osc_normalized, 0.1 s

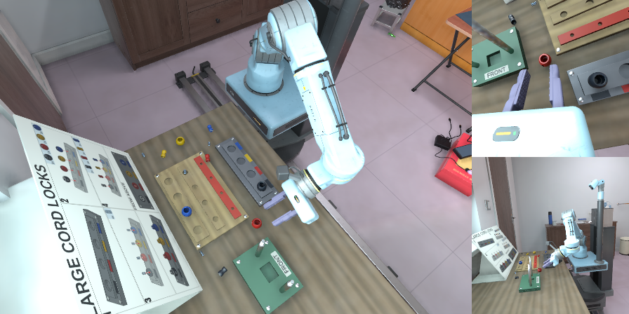R 446 507 50, 82 -14 -55, -17 -98 -1, 34. Base. Camera 682 671 695, -32 -43 -85, -83 55 4

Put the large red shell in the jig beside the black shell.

[0.024, -0.003, -0.025, 0.000, 0.000, 0.000, 0.05, 0.000, 0.000, 0.000]
